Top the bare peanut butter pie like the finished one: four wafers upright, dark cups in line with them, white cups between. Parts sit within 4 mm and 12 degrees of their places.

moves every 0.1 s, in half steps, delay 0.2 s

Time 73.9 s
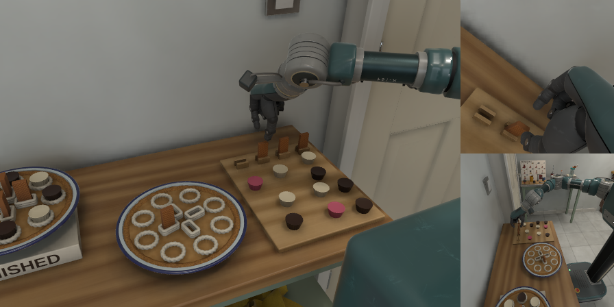C534 R518611432498600505459494591019t515523624i515571625m507544574r490540566l479539560e609562384

hold
hold
R500512498500502500500t500503500i500497500
R499526496500504500500t500505500i500495500
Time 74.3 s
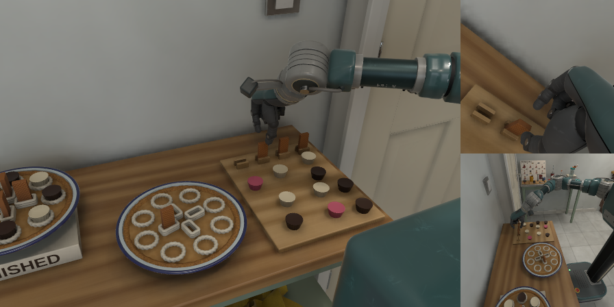C534 R518613432498600506459494591019t515523624i515571625m507544574r490540566l479539560e610563384

R499530496500504500500i500495500
R498524496t500504500i500495500
R498516496t500504500i500495500
R499510496t500504500i500495500
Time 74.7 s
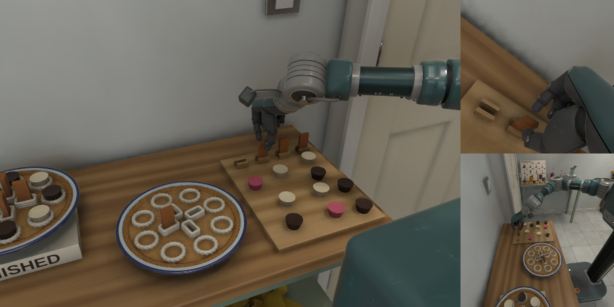C534 R518618432498600505461494592013t515527624i515567626m507544574r490540566l479539560e609565383

Rt500504500i500494500
Rt500504500i501494500
Rt500504500i501495500
Rt500504500
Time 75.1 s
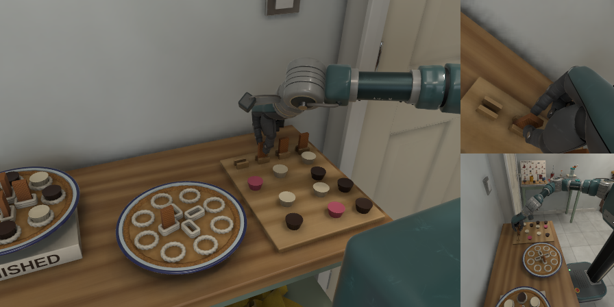C534 R518620432498600506461494592005t515532624i516560626m507544574r490540566l479539560e609566383

Rt500504500
R498496498t500503499i500495498
R498476498t500506498i501491497m500500497r500501498l500501498
R497454494500502500500t501510496i502487495r500500497l501500497
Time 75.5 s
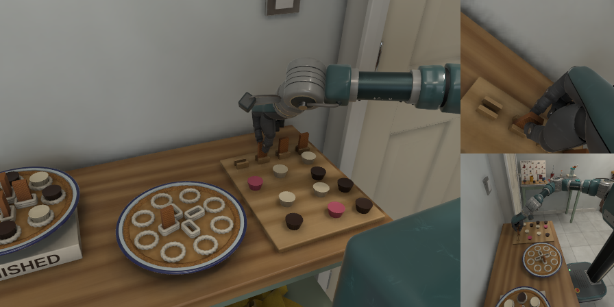C534 R518620432498600506461494592000t515536625i516557626m507544574r490540566l479539560e609566383

R492446483500514500500i502489496m500500497r500500497l501500497
R482450470500526500500m500500497r500500497l501501497
R470464451502534500500m500500497r500500497l501500498
R464478440502538500500m500500497r500500497l500500498
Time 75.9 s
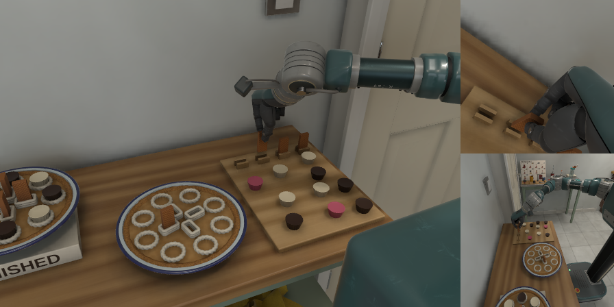C534 R517611430498600505468494595000t515536624i516554625m507544571r490540563l479539557e608563384

R461488432500538500500m500500497r500500497l500500498
R461494432500538500500
R461498430500538498500m500500497r500501498l500501498
R461500430500538498500e418496502
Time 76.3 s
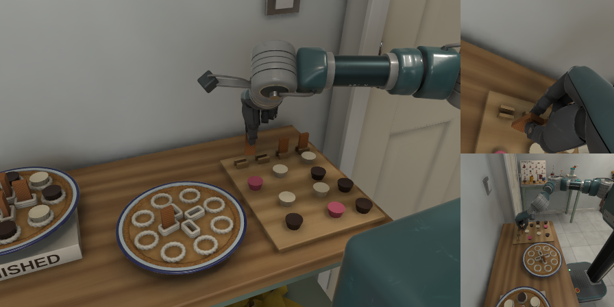C534 R510607418499600506495494600000t515536624i517554625m507544567r490540559l479540554e597561386

R461498430500538500500t502510497m500500497r499501498l500501498
R461498432500538500500
R461500432500538500500
R461500432500538500500m500501499r500502499l500501499
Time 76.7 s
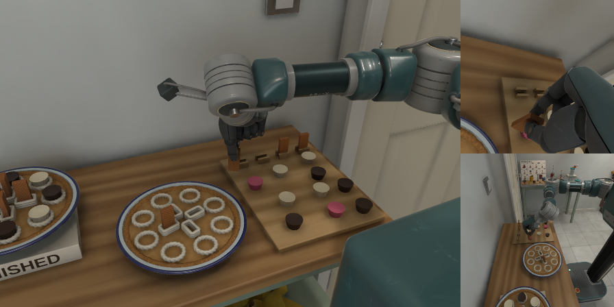C534 R502607403501600506524494597000t515536624i517554625m507544564r490541557l478541552e580561387

R461500432500538500500
R461500432500538500500e413400469
R461500432500538500500e417414462
R463498434500538500500e420458460
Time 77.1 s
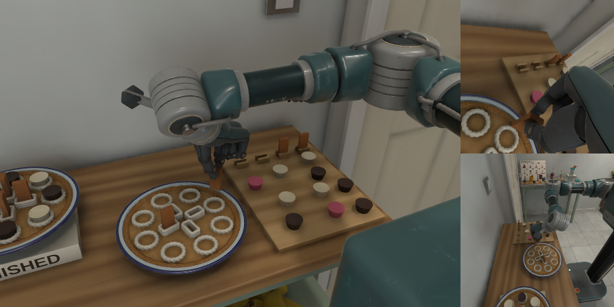C534 R493607389503600505550494586000t515536624i517554625m507545563r490543556l478542551e561557384

R466504442498534500500e435490466
R472504451500528500500e450494470
R481506464500520500500e463496476
R489506475500512500500e476500485
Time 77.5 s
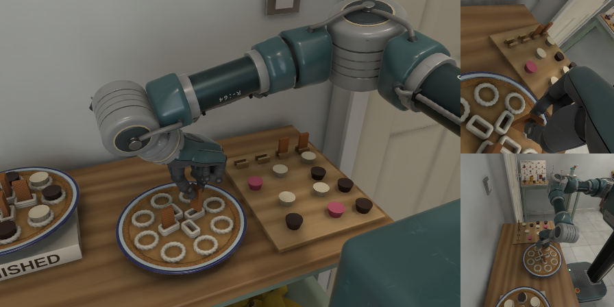C534 R486608376504600504571494570000t515536624i517554625m507545563r490543556l478542551e544546376

R495504489500506500500
hold
hold
hold
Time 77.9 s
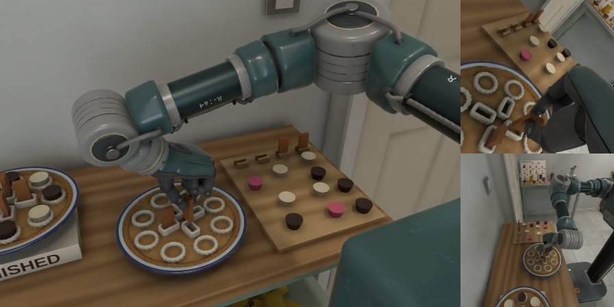C534 R484609371505600504577493564000t515536624i517554625m507545563r490543556l478542551e539545372

hold
hold
R502500498
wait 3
R502506498498506498500
R503516496498510496500e491508495
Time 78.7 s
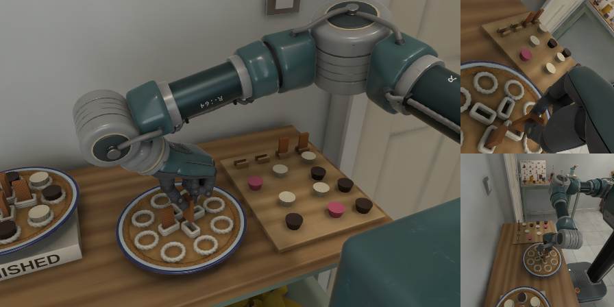C534 R484609372505600504577493564000t515536624i517554625m507545563r490543556l478542551e539545372

R501524496e494512497
R499524496e496522501
R502522498
R502516498
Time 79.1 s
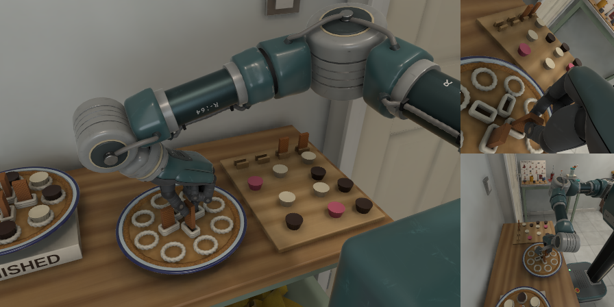C534 R484612371507600503579493560000t515536624i517554625m507545563r490543556l478542551e538547372

R502508498
hold
hold
Rt501505499i501495499
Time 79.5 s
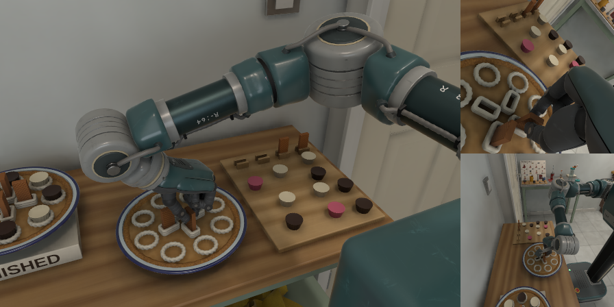C534 R484616371507600503579493560000t515536624i517554625m507545563r490543556l478542551e537550372

R500500498t500501500i500499500
Rt500499500i500501500
Rt500498500i500502500
Rt500498500
Rt500497500i499503500
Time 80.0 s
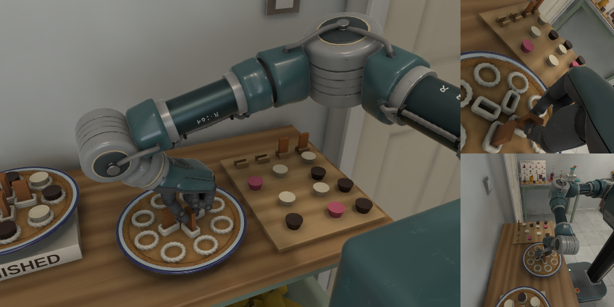C534 R484616371507600503579493560000t515535624i516555626m507545563r490543556l478542551e537550372

Rt500496500i499506500m500498503r500499504l500499503
Rt500497500i499506500m500499504
Ri499505500m500499507r500498507l501498506
Rl500499503
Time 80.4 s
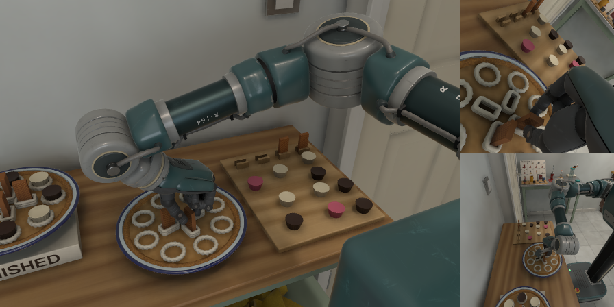C534 R484616371507600503579493560006t515531624i516560625m507544564r490542558l478541552e537550372

Rr500500503l500500503
Rm499500502r500500502l500500502
Rm499500502r500500502
Rm500500502
Rm500500502r500500502l501500501
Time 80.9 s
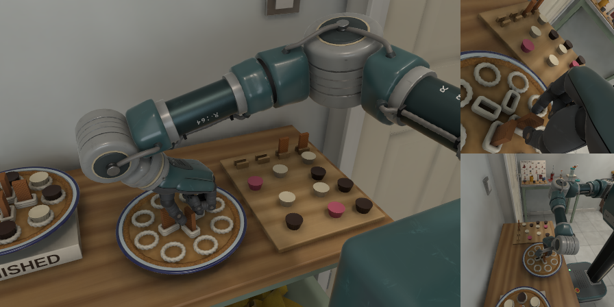C534 R484616371507600503579493560009t515530624i515564625m506543571r490541564l478540558e537550372

R500484498t500494500i500506500m500500502
R500456498t500493500i500507500m500500502e501464496
R507438505500498500500l500499501e508448497
R516440518500490500500
R529458537500478500500
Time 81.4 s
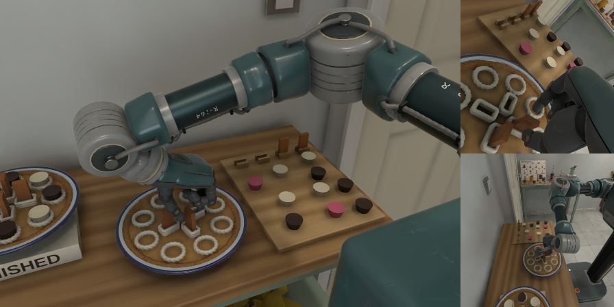C534 R484612371507600503579493560015t515526624i515568625m506543574r490541566l479540559e537546371

R539478556500470500500
R546494565500464500500e567456522
R548498564500462500500e573454519
R548496562500462500500
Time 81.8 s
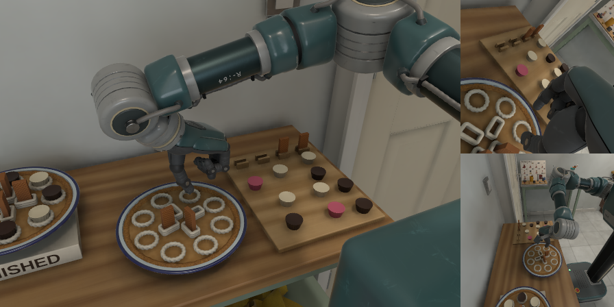C534 R490603379506600504570493571019t515523624i515571626m506543574r490541566l478539560e547538375

R546498565500464500500
R547500567500464500500
R546500565500462500500
R546498563500462500500
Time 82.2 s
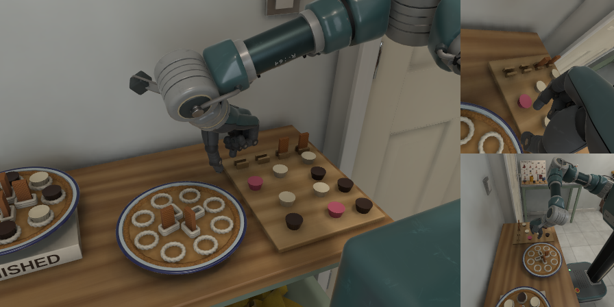C534 R500603394505600505547494588019t515523624i515571626m506543574r490541566l478539560e564531380

R546500563500464500500e592514513
R546502563500464502500
R546504565500462502500
R546504565502462500500
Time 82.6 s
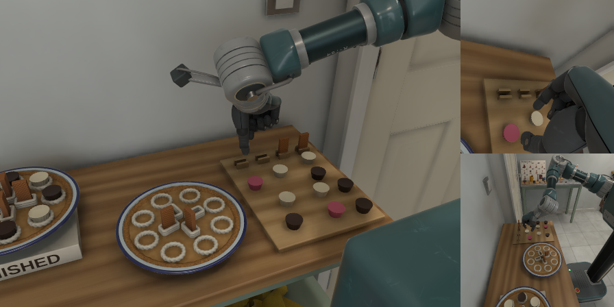C534 R510603408503600505520494598019t515523624i515571626m506543574r490541566l478539560e583531383

R546506563502464500500
R546512563500464500500
R546518563500462500500
R541524555500464500500
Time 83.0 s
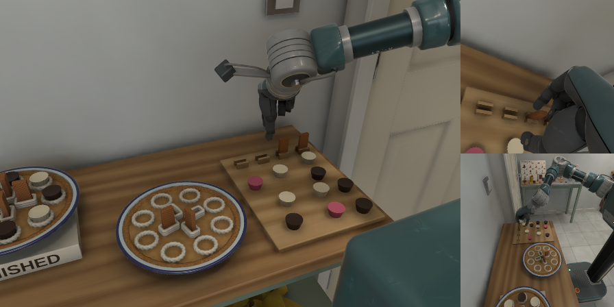C534 R520604423501600506492494600019t515523624i515571626m506543574r490541566l478539560e602535382

R532530542500470502500
R520530528500478502500
R510526513500484500500
R502518502500490500500
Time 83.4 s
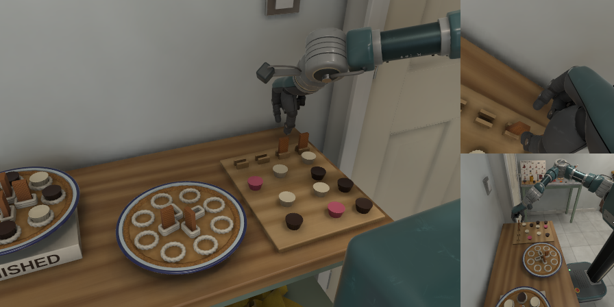C534 R529609435498600506467494594019t515523624i515571626m506543574r490541566l478539560e613541380

hold
hold
hold
hold
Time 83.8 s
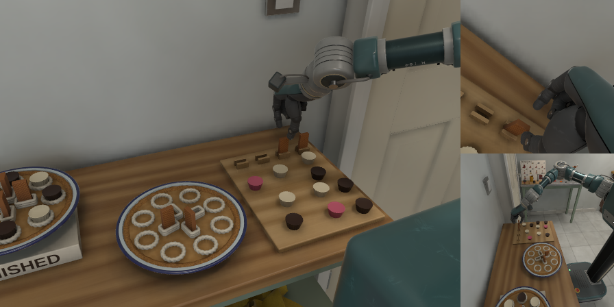C534 R530613438498600505459494591019t515523624i515571626m506543574r490541566l478539560e615543380

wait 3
R497512494502502500500t500505500i500495500
R495526491502504500500
R497530492t500505500i500494500
R499524496t500504500i500494500
R499516496t500503500i500494500
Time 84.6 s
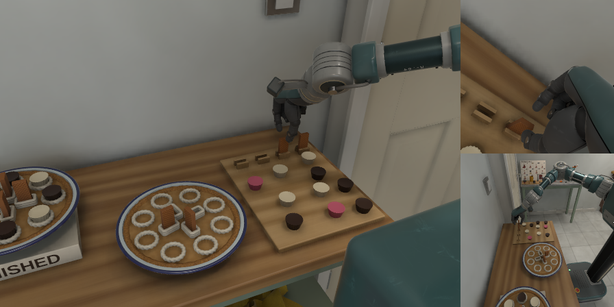C534 R530616437498600506461494592014t515526624i515567626m506543574r490541566l478539560e614544381

R499510496t500503500i500494500
Rt500504500i501494500
R500500498t500504500i501495500
Rt500504500
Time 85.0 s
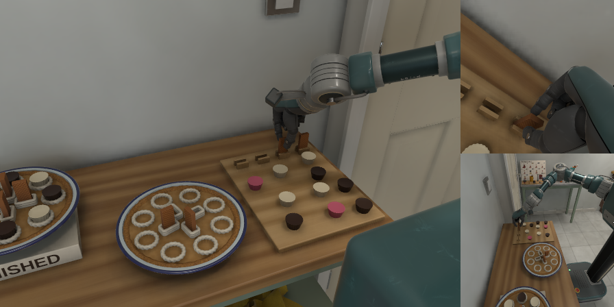C534 R530620437498600506461494592006t515530624i515560626m506543574r490541566l478539560e614546381

Rt500504500
R500494498
R500470498t500503499i500494498m500500499r500500499e498482498
R495444495500502500500t501507497i502489496m500500497r500500497l501500498
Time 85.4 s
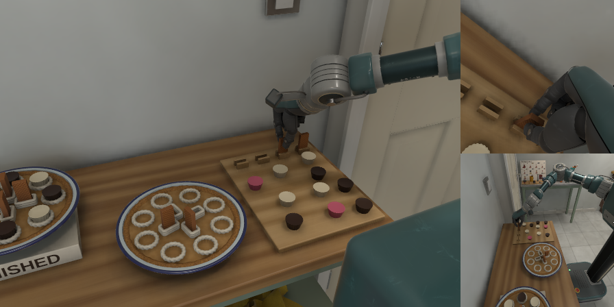C534 R530620437498600506461493592000t515534624i516556626m506543574r490541566l478539560e614546381

R479438478500514500500t501509497i502488496
R463450460500528500500t501510496m500500497r500500497l501501497
R449466450500536500500t501511497m500500497r500500497
R440480443500538500500m500500497r500500497l501500498
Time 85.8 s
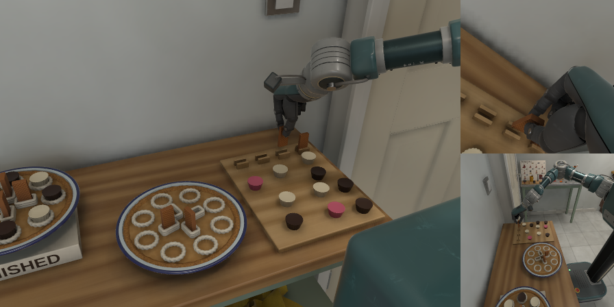C534 R529611435498600506465494594000t515535624i517554625m506543572r490541564l479539558e613541381

R440488439502538498500i502489496m500500497r500500497l500500498
R440492439502538498500e412484509
R440494439500538500500t501509497i501490496m500500497r500500497l500500498e408484504
R440496439500538500500
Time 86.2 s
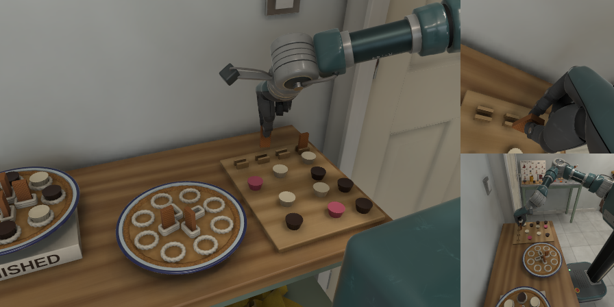C534 R517606424500600507492493599000t515536624i517554625m507543568r490541561l479540555e599537383

R440498439500536500500t501508498i501491497m500500497r500501497l500501498
R440498439500536500500t502509497m500501498l500501498
R442500439500538500500t502510497m500501498
R440500439500538500500t502509497r499501499l500501499
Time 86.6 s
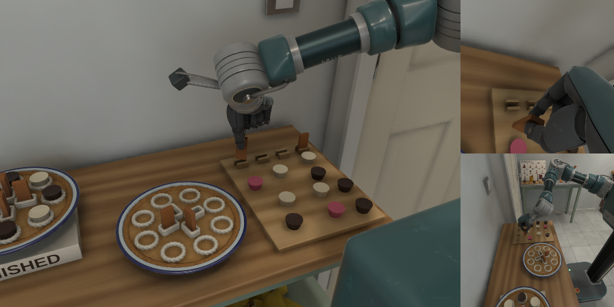C534 R504606411502600506520493598000t515535624i516554625m507544565r490541558l479540553e578535384

R440502439500538500500
R440502439500538500500t501507498i501493497r499502499
R442504439502536500500
R442506441502536500500r500501500e422550470
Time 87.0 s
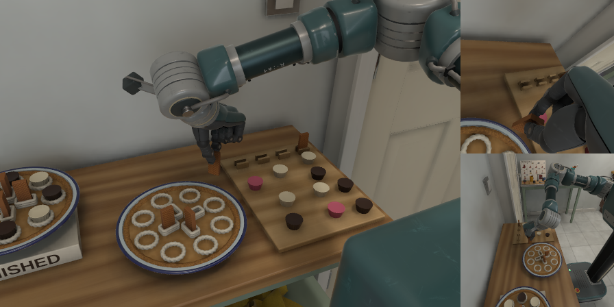C534 R491606398503600505547494588000t515536624i516554626m507545563r490542556l478541551e557537380

R449508448500532500500t501510497i501491497e432560472
R460512457500528500500i502490497e444544471
R472512469500520502500t502511496i502489496
R483512480500512502500t502511497
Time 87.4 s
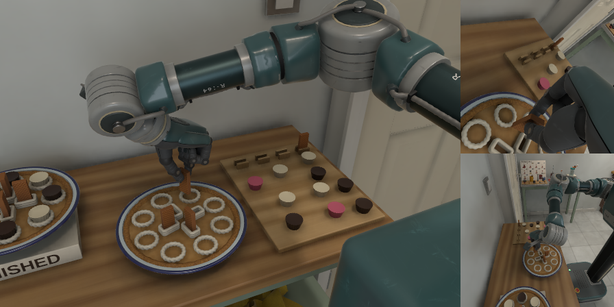C534 R479607386505600505569493572000t515536624i516554625m507545563r490543556l478542551e540546373

R495508491500506500500t501510497i501490496
Ri501491497
Rt502510497
Rt502509497
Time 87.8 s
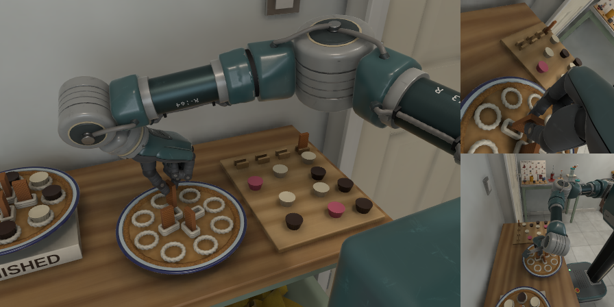C534 R475610381505600504577493564000t515536624i516553625m507545563r490543556l478542551e533550369

Ri502491497
Rt501507498i501492497
R502500500i501493497
hold
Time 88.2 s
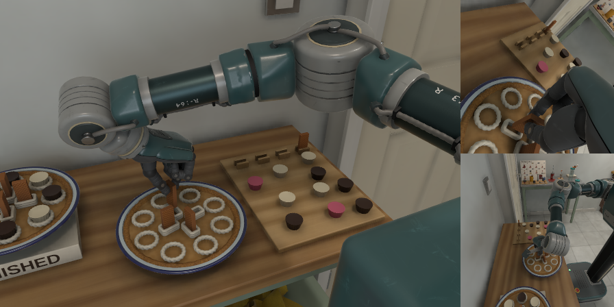C534 R475610382505600504577493564000t515536624i516554626m507545563r490543556l478542551e534550369

Rt501508498
Rt502510497i502491497
Rt502511496i502490496
Ri502489496
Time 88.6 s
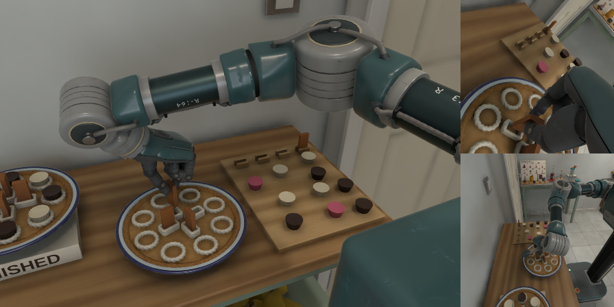C534 R475610382505600504577493564000t515535624i516554625m507545563r490543556l478542551e534550369

R502502500500504500500
R502510500498512500500e495502495
R502518500498514500500
R502522498
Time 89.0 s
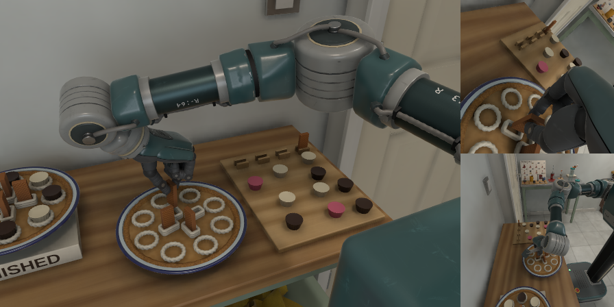C534 R475610382505600504577493563000t515536624i517554625m507545563r490543556l478542551e534550369

R502522498
R502518498e502520502
R502512498e500520502
hold
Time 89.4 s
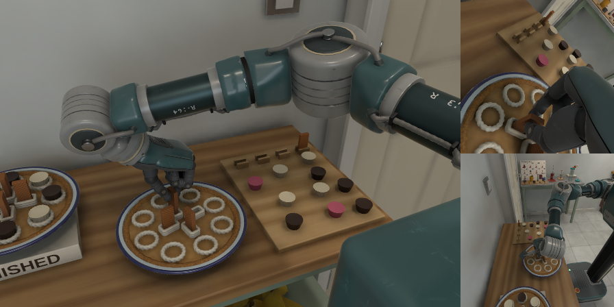C534 R475614382506600503581494558000t515536624i517554625m507545563r490543556l478542551e532552368

hold
hold
Rt501505498i500495498
R500500498t500501500i500499500
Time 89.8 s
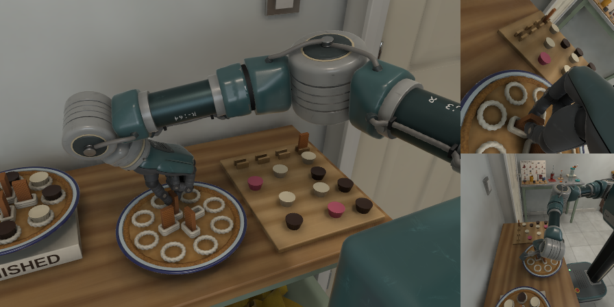C534 R476616382506600503581494558000t515536624i517554625m507545563r490543556l478542551e533554369

Rt500499500i500501500
Rt500499500i500502500
Rt500498500i500502500
Rt500497500i500503500
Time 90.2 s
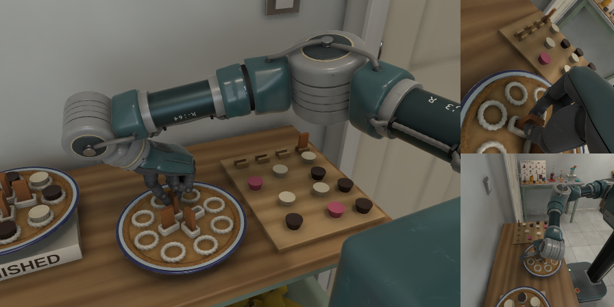C534 R475616382506600503581494558001t515534624i517555626m507545563r490543556l478542551e532554369

Rt500495500i499507500m500500502r500498503l500499501
Ri499507500m500499507r500497504l501498505
Rt500499500i499505500m500500505r500498507l500499504
Rm500500503l500499503
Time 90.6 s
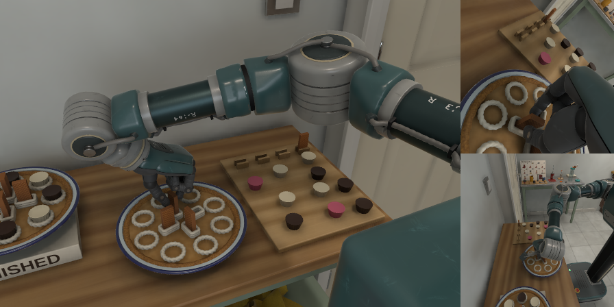C534 R475616382506600503581494558007t515530624i516560625m507544564r490542558l478541552e532555369

Rm500500502r500500504l500500502
hold
Rm500500502r500500502l501500502
Rm500500502
Rm499500502l500500502
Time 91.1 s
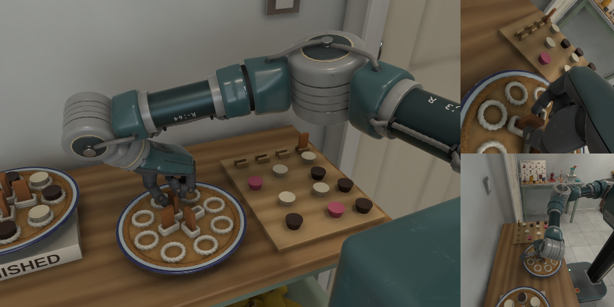C534 R475616382506600503581494558009t515530624i516564626m507544571r490540565l478539557e532554369

R502484498t500494501i499506500m499500502r500500501l500500502
R502456498t500493501i499507500m500500502e504462498
R509438505500496500500t500494500m500500502e512448502
R522440515500488500500i500503500e528454515
R540458533498478500500e552466532
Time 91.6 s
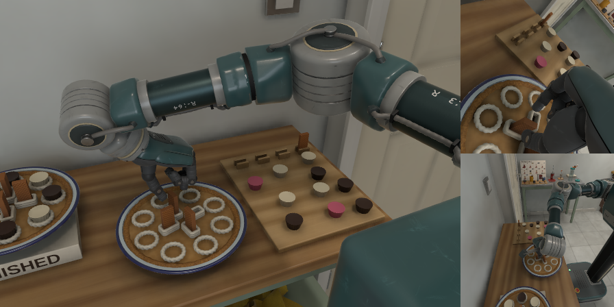C534 R476610382505600503581494559016t515525625i515569626m506544573r490540566l478539560e533551369

R557480549500470500500e573464539
R566492558500464500500e583452536
R568498558500462500500e589456531
R568498558500462500500
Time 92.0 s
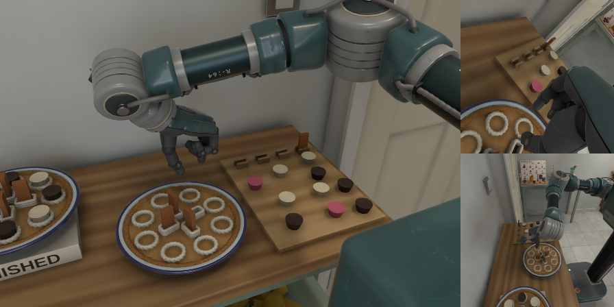C534 R485603391505600504569494572019t515523624i515571626m506544574r490540566l478539560e544542374

R568498558500462500500
R568498558500462500500
R566498556500462500500
R566500556500464500500e603510515
